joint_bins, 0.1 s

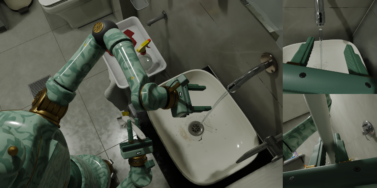R joints 53 -20 -57 62 -47 64 -102, 384 286 283, -32 75 58, 79 55 -27, 16. L joints -31 118 62 114 85 -99 106, 597 398 392, 75 43 -50, 46 -88 -7, 59. Torso joints 227. Camera 581 25 1206, -20 37 -91, 94 32 -8

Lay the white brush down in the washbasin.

128 128 128 128 128 128 128 0 135 119 131 135 140 132 114 128 128
